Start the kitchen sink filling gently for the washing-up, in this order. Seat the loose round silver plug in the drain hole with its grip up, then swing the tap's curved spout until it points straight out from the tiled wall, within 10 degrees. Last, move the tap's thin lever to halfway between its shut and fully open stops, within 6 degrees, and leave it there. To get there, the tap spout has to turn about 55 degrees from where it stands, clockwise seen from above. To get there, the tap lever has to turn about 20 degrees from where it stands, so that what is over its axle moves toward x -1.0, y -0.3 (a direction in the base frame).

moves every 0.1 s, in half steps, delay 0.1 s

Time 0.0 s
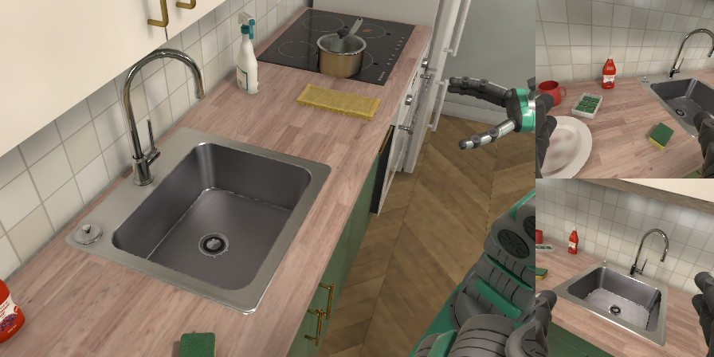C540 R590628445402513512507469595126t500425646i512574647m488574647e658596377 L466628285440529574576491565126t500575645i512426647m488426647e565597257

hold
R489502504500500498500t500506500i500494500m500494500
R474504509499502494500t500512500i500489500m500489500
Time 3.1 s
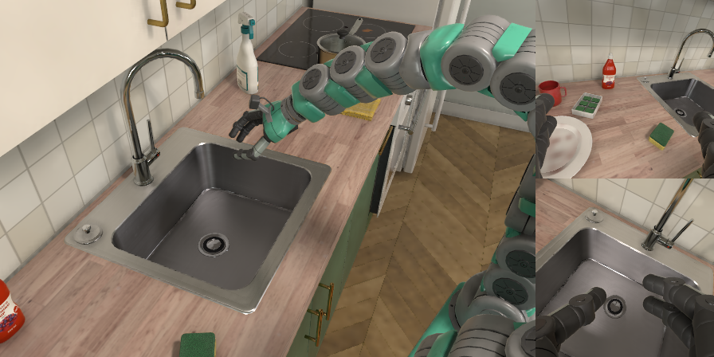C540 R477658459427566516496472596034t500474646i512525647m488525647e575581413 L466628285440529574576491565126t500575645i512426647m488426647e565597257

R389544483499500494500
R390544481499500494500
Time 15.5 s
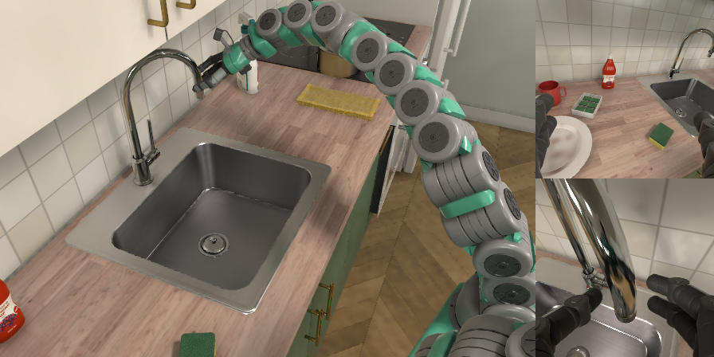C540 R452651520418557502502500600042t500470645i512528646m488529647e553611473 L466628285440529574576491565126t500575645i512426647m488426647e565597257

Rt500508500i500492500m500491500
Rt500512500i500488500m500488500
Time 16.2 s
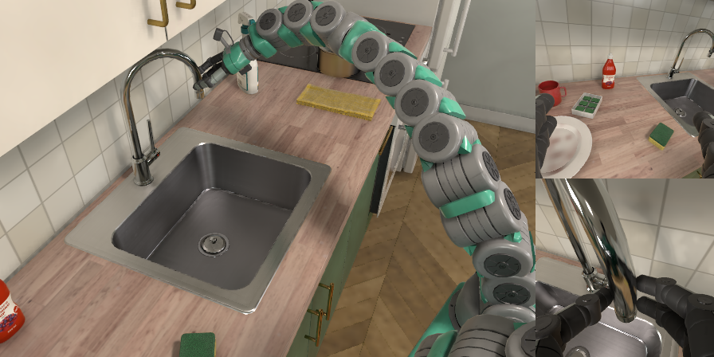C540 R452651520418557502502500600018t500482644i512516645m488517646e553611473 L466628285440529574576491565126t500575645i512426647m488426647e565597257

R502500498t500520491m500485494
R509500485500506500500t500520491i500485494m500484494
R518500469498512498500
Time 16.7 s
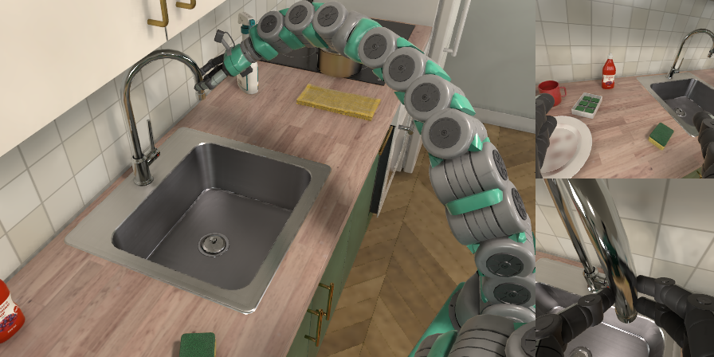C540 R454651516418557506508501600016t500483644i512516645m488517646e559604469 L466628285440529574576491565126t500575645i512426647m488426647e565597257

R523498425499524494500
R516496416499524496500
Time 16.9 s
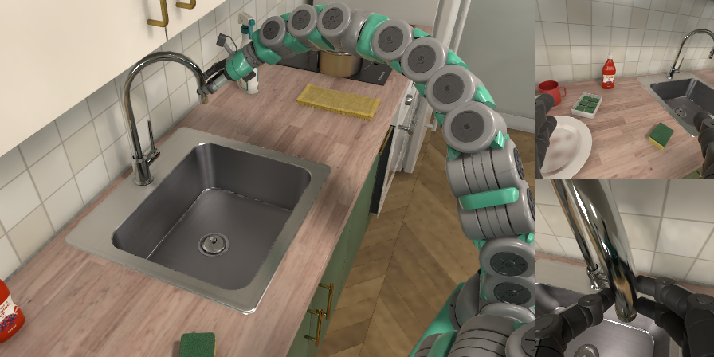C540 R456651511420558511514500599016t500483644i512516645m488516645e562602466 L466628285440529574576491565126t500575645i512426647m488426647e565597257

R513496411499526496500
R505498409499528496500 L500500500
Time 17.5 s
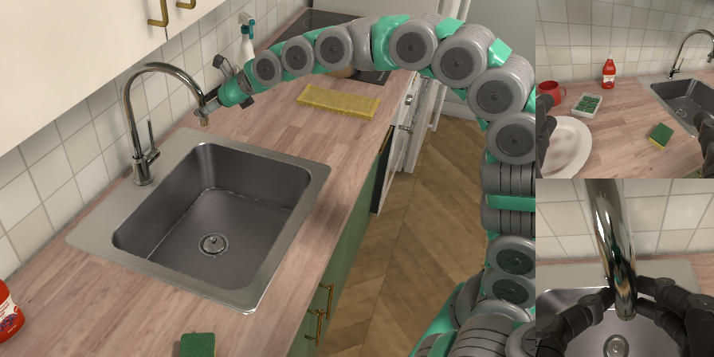C540 R457651485429562534543500590016t500483645i512516645m488515645e558586432 L466628285440529574576491565126t500575645i512426647m488426647e565597257

R482500454500512500500
R490500476
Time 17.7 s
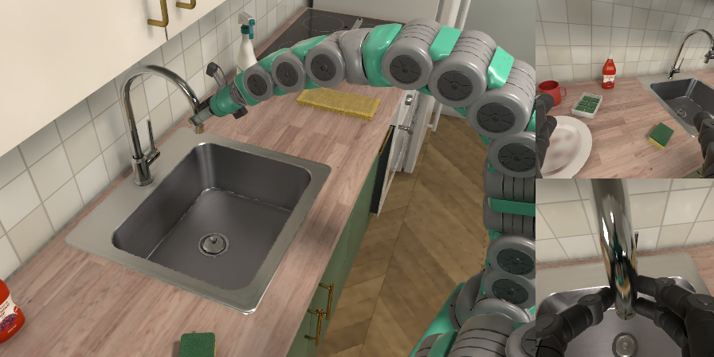C540 R455651478433562541552500585016t500483645i512516645m488515645e552586416 L466628285440529574576491565126t500575645i512426647m488426647e565597257

R494500489500500500500t500519491m500488497
hold
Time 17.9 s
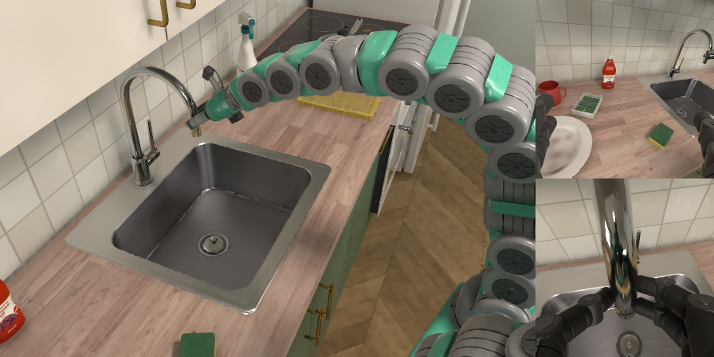C540 R454651476434562542553499585016t500483645i512516645m488515645e551586415 L466628285440529574576491565126t500575645i512426647m488426647e565597257

hold
R500502500t500514495i500490497m500492498
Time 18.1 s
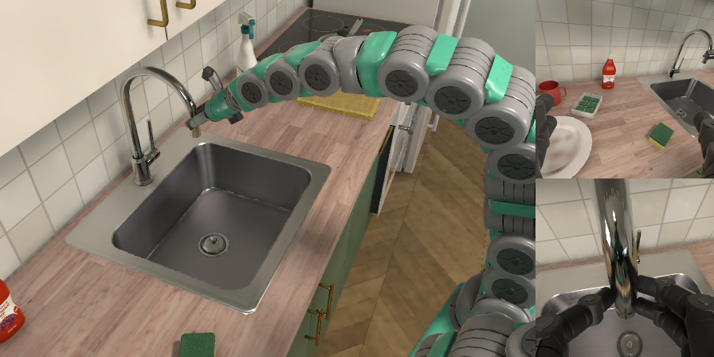C540 R454651476434562542554500584016t500483645i512516645m488515645e551586415 L466628285440529574576491565126t500575645i512426647m488426647e565597257

R500502500500500500500t500504498i500497499m500498499
R500504500t500499500i500501500m500501500
Ri500501500m500502500
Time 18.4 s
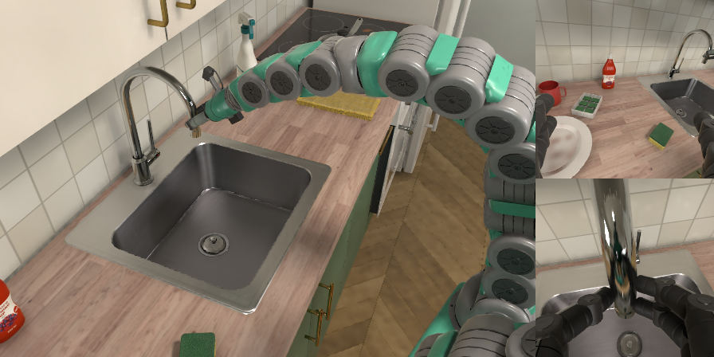C540 R454651476434562542554499584017t500482645i512516645m488515645e551586414 L466628285440529574576491565126t500575645i512426647m488426647e565597257

R500504498t500499500i500502500m500503501
R503504496t500498500i500502500
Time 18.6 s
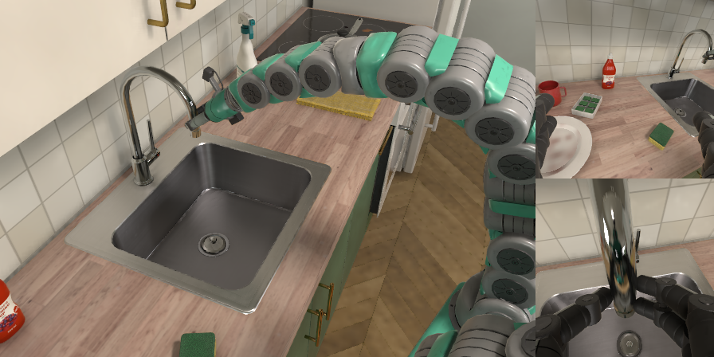C540 R454651476434562542554499584019t500480645i512517645m488516645e551586414 L466628285440529574576491565126t500575645i512426647m488426647e565597257

R516502491t500495499i500505500m500506500
R532500484t500495500i500506501m500506501
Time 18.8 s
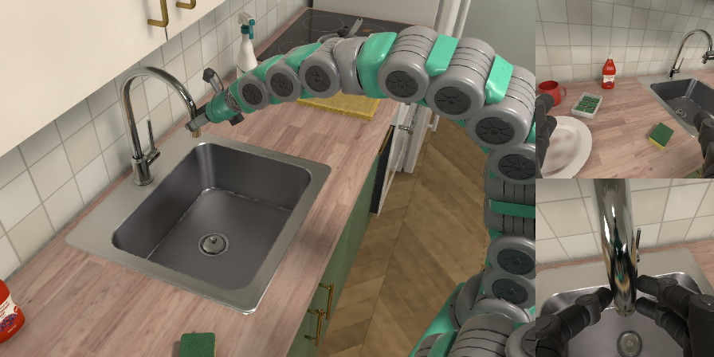C540 R455652475434562542554499584022t500479645i512519646m488517646e552586414 L466628285440529574576491565126t500575645i512426647m488426647e565597257

R551506489500494500500i500504501
R562520506500486502500i500503501m500504501
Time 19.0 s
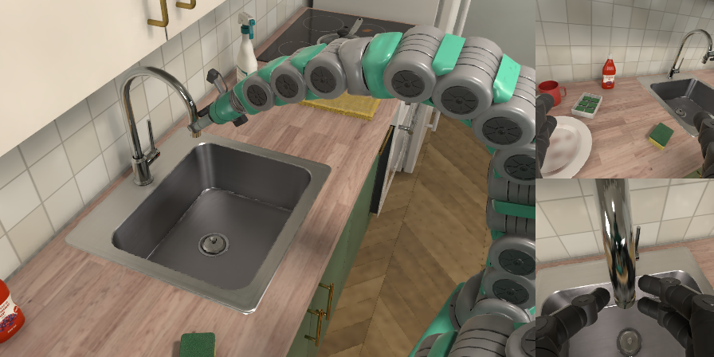C540 R458651474434562542554499584028t500476645i512522646m488521646e554585413 L466628285440529574576491565126t500575645i512426647m488426647e565597257

R550528536501478504500
R533534561502472502500
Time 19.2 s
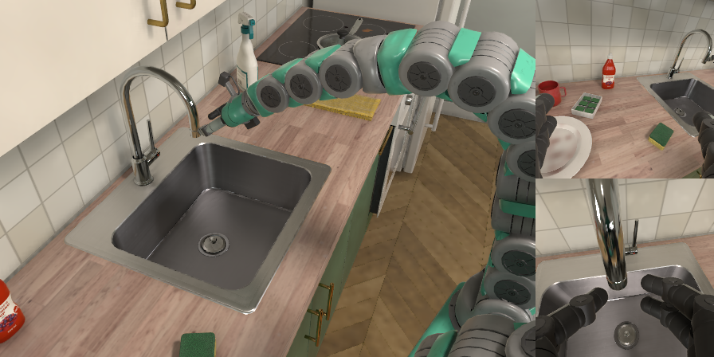C540 R464653474431561539550500587031t500475645i512523646m488523646e561584417 L466628285440529574576491565126t500575645i512426647m488426647e565597257

R507538579501468504500e547542658
R481544588501468504500e523564657
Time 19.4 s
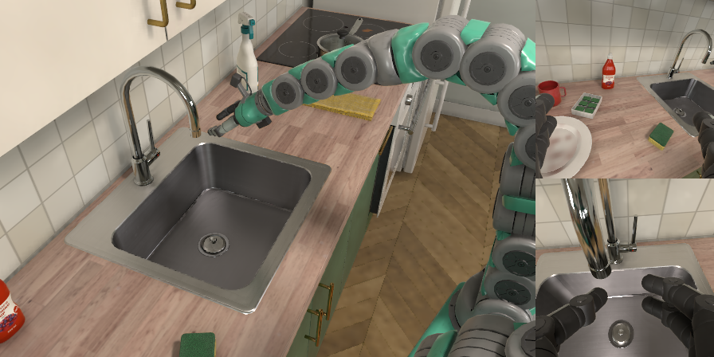C540 R468657479427560533541500591032t500475645i512524647m488524646e568586431 L466628285440529574576491565126t500575645i512426647m488426647e565597257

R453548585501470506500e488580638
R428552570501474504500e455586607
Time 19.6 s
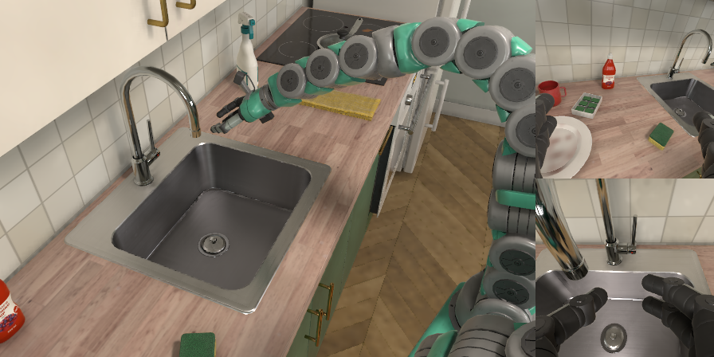C540 R466661488423559524530501595032t500475645i512524647m488524646e571592447 L466628285440529574576491565126t500575645i512426647m488426647e565597257

R412544556503480505500
R407544547503484505500
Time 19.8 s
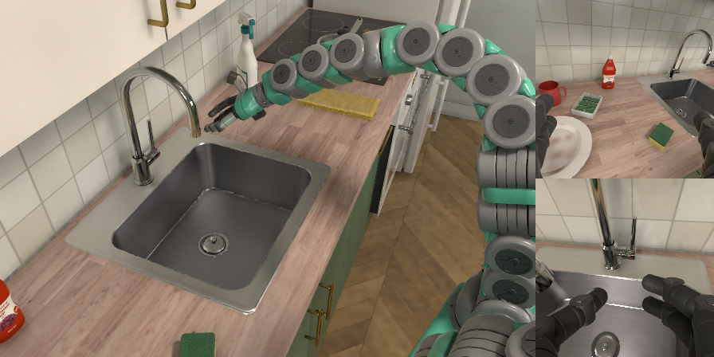C540 R457667497420558515519501598032t500475645i512524647m488524646e564605463 L466628285440529574576491565126t500575645i512426647m488426647e565597257

R410542544501486504500
R416534537501488504500e409568517
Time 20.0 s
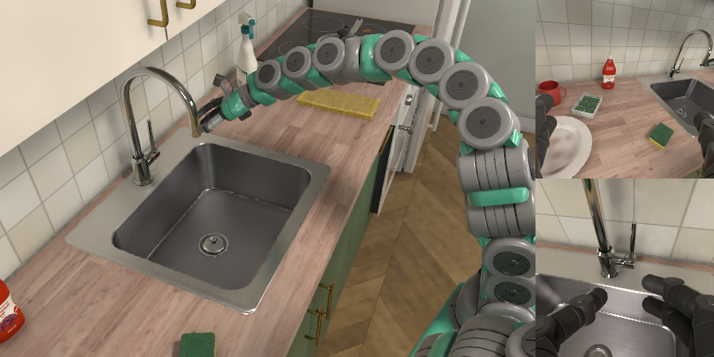C540 R450671501418557511514501599032t500475645i512524647m488524646e559609466 L466628285440529574576491565126t500575645i512426647m488426647e565597257

R418528533503488505500
R422522524503490505500
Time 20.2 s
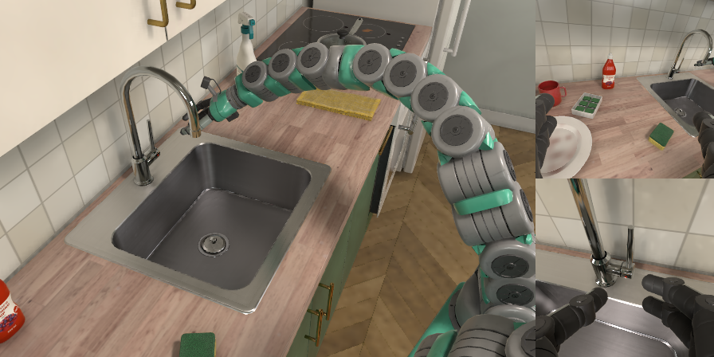C540 R442675506417556507510501600032t500475645i512524647m488524646e550617468 L466628285440529574576491565126t500575645i512426647m488426647e565597257

R428514515
R433506508502498502500
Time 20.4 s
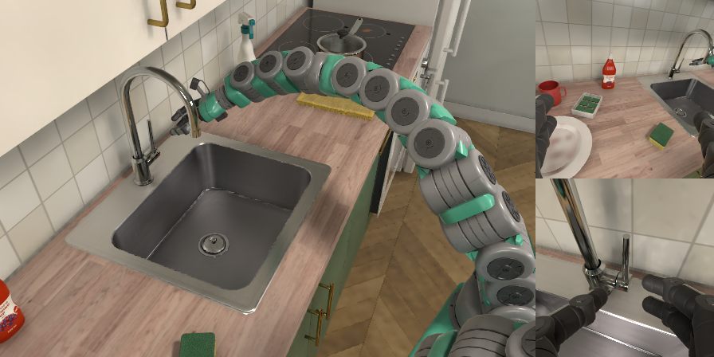C540 R432678510416555504505500600032t500475645i512524647m488524646e537627468 L466628285440529574576491565126t500575645i512426647m488426647e565597257

R436502504
R443502501
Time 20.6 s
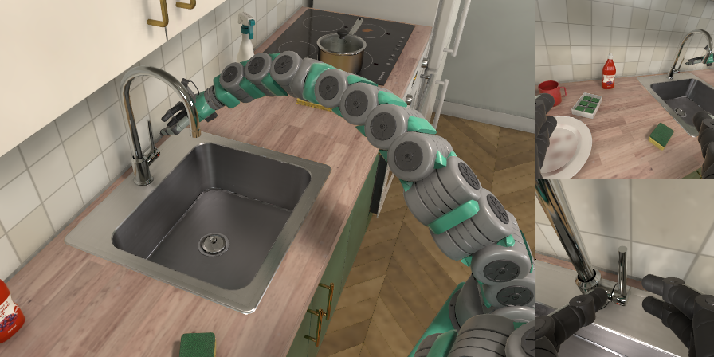C540 R427678510416555503504500600032t500475645i512524647m488524646e533629467 L466628285440529574576491565126t500575645i512426647m488426647e565597257

R453500499500500502500
R472500499
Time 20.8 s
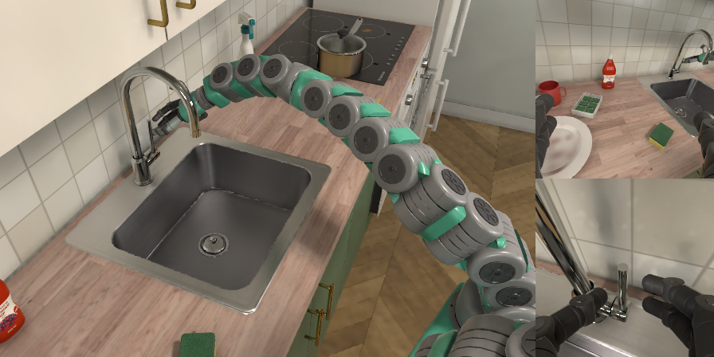C540 R421678511416555503504500600032t500475645i512524647m488524646e526633466 L466628285440529574576491565126t500575645i512426647m488426647e565597257

R488500500
hold
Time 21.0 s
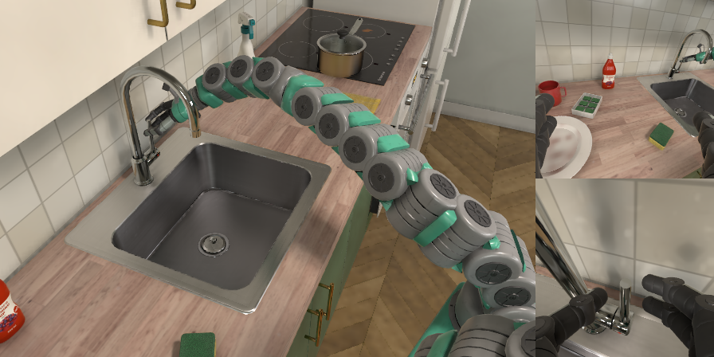C540 R418679510416555503504500600032t500475645i512524647m488524646e522636465 L466628285440529574576491565126t500575645i512426647m488426647e565597257

R500500500
Ri500499500m500499500
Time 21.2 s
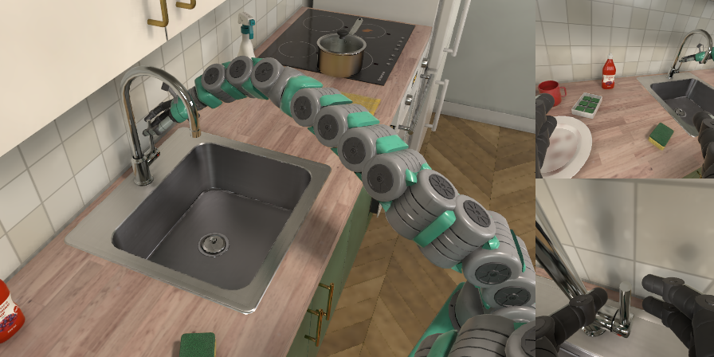C540 R417679510416554503504500600032t500475645i512524647m488524646e522636465 L466628285440529574576491565126t500575645i512426647m488426647e565597257

Rt500504500i500495500m500495500
hold
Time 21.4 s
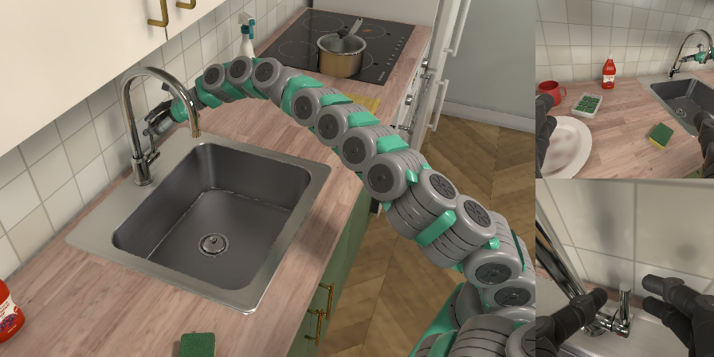C540 R417678510416554503504500600032t500475645i512524647m488524646e522636465 L466628285440529574576491565126t500575645i512426647m488426647e565597257

Rt500504500i500495500m500495500
Rt500504500i500495500m500495500
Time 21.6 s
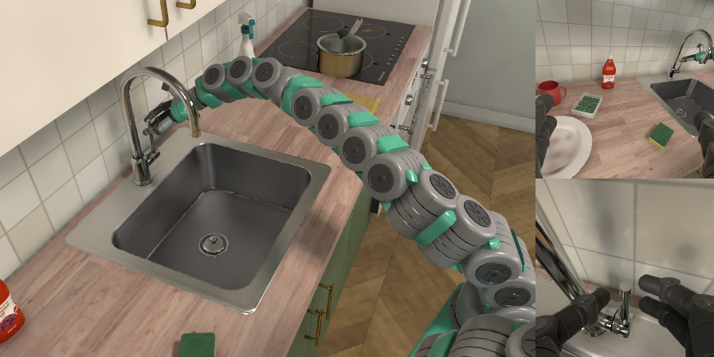C540 R417678510416554503504500600025t500478645i512520647m488520646e522636465 L466628285440529574576491565126t500575645i512426647m488426647e565597257

Rt500504500i500495500m500495500
Rt500504500i500495500m500495500
